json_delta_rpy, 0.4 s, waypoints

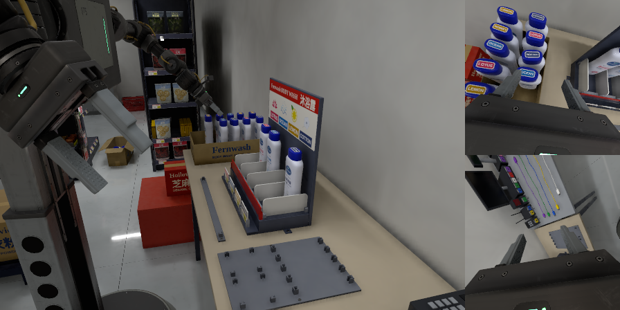R 312 -562 475, 63 -14 -77, -75 16 -64, 70. L 465 535 256, 68 8 -73, 13 -99 0, 82. Base. Camera 417 -879 607, 7 92 -38, 100 -8 -1

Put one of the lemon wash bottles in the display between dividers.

{"right": {"position": {"x": 0.2, "y": -0.5, "z": -0.3}}, "left": {"position": {"x": -81.2, "y": 126.6, "z": -22.0}, "rotation": {"roll": 0.0, "pitch": -0.1, "yaw": -0.5}}, "base": {"forward": 0.1, "left": 0.0, "turn_left": 0.0}}
